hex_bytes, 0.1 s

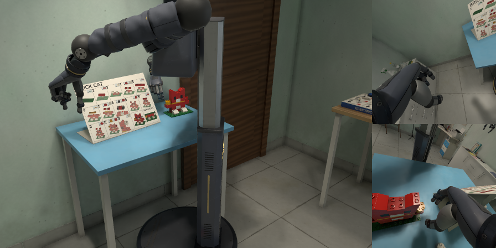R -150 607 1876, 20 98 0, 0 0 -100, 49, tips 15 14 125, 24 79 126, 6 79 125, -10 40 65, -22 40 58. L -361 349 968, 0 100 0, 88 0 -48, 31, tips 15 -15 124, 15 -78 125, 6 -43 74, -10 -40 66, -21 -40 59. Base. Camera 722, 0 39 92, 100 1 0

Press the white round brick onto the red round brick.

7C77E37FD7D17F58EA7C6800800800800800800800800800800800800800800800800800800800800800ADE800800800800800800800800800800800800800800800800800800
